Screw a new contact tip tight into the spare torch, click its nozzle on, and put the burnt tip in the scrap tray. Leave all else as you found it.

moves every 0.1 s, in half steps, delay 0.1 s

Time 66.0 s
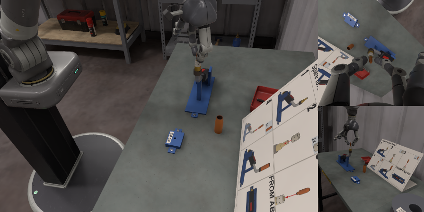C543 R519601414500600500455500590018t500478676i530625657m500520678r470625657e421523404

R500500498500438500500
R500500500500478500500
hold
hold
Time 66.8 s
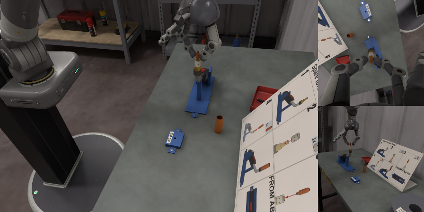C543 R519601414500600500428500570013t500481676i530625657m500517678r470625657e421524403

R500500500500510500500t500505500m500495500
R500500500500514500500t500505500m500498500
R500500500500546500500t500501500m500498499
R500500502500582500500t500513494i500497502m500478489r500497503
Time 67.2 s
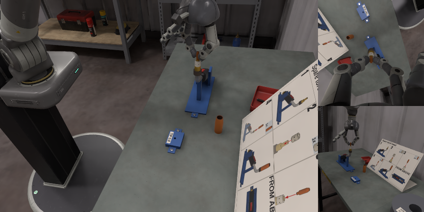C543 R519601414500600500434500575007t500484676i530625657m500515679r470625657e421524404

R500500502500596500500t500526486i500494505m500459475r500493506
R500500500500598500500t500535478i500493506m500449462r500493506
R500498500500598500500i500492506m500450464r500492506e499494512
R500498500500598500500i500492506r500492506
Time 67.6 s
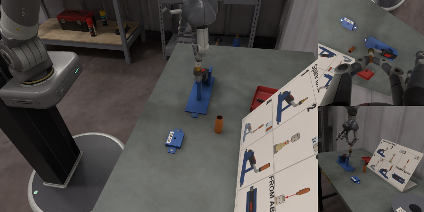C543 R519601414500600500498500600003t500486675i530620661m500512677r470619662e421522408

R500498500500598500500i500492506r500492506
R500498502498598500500i500492505r500492505
R500498502498598500500i500492505r500492505
R500498502500596500500i500492505r500493504
